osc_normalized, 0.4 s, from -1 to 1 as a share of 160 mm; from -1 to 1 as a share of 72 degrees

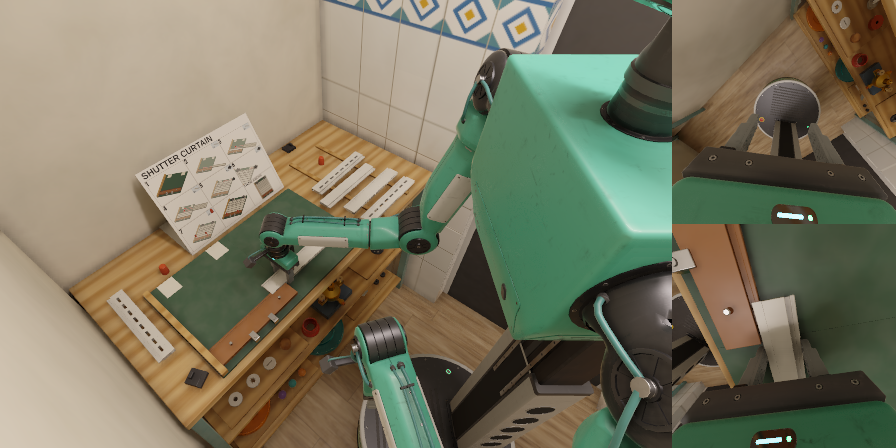R 540 -288 22, -1 -1 -100, 77 -64 0, 49. L 303 81 167, 0 0 -100, 0 -100 0, 74. Base. Camera 377 347 980, 0 -66 -75, -100 0 0

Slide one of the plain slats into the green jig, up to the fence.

[-0.003, -0.004, 0.013, -0.002, 0.000, -0.001, -0.16, 0.000, 0.000, 0.000, 0.000, 0.000, 0.000, -0.34, 0.000, 0.000, 0.000]
